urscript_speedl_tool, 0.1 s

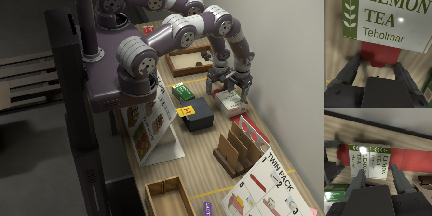R 322 1207 1285, 1 100 6, 64 4 -77, 63. L 258 1304 1420, 0 100 0, -91 0 -42, 83. Base. Camera 1316, 0 71 70, 100 0 0

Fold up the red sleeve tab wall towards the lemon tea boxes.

speedl(in_tool([0.023, -0.055, 0.021, 0.13, 0.09, -0.66]), a=5) # right
rq_move(85) # right
speedl(in_tool([-0.061, 0.008, 0.001, 0.00, 0.00, 0.00]), a=5) # left
rq_move(35) # left
set_base([0.000, 0.000, 0.00])
